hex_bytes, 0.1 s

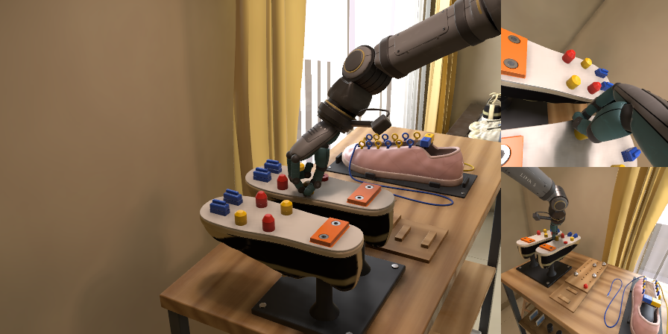R 71 445 859, 0 100 -1, -97 0 -24, 0, tips 23 45 97, 15 45 102, 6 36 59. Base. Camera 612, -2 42 91, 100 6 0

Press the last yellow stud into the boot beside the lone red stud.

7FC8007E4800800800C928008008007FE8268058008018117FE7FB7FD
